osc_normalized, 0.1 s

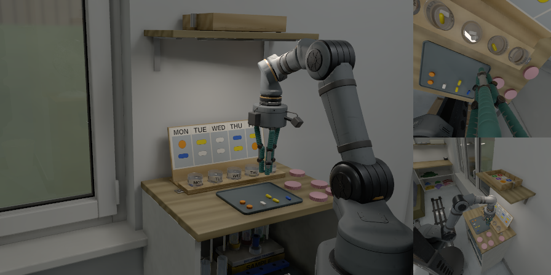R 315 -431 859, 0 1 -100, 37 -93 -1, 13. Base. Camera 183 742 1253, 26 -93 -25, -96 -27 2

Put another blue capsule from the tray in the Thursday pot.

[0.083, -0.104, -0.002, 0.000, 0.000, 0.000, 0.84, 0.000, 0.000, 0.000]
